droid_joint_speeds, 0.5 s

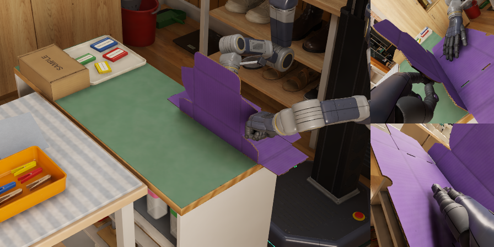R joints -9 3 -1 113 29 -72 -35, 436 -41 803, 18 18 -97, 66 70 25, 29, tips 55 104 74, 27 143 98, 5 154 101, -18 144 98, -40 123 85. L joints 41 73 -51 51 99 -98 -80, 571 249 941, 7 -18 -98, -3 98 -19, 0, tips 33 -78 95, 30 -108 122, 6 -40 64, -10 -37 59, -22 -37 54. Torso joints 509. Base. Camera 1479 1178 1954, -47 -65 -59, -82 57 1

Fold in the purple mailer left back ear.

[0.00, 0.00, 0.00, 0.00, 0.00, 0.00, 0.00, 0.84, 0.000, 0.000, 0.000, 0.000, 0.002, -0.003, -0.002, 0.000, 0.002, 0.000, 0.004, -0.002, 0.000, 0.000, 0.000, -0.25, 0.24, -0.07, -0.81, -0.11, 0.03, -0.29, 1.00, 0.000, 0.000, 0.000, -0.001, -0.003, -0.001, 0.000, 0.000, 0.000, 0.000, 0.000, 0.000, 0.000, 0.000, 0.000, 0.000, 0.000, 0.000, 0.000]
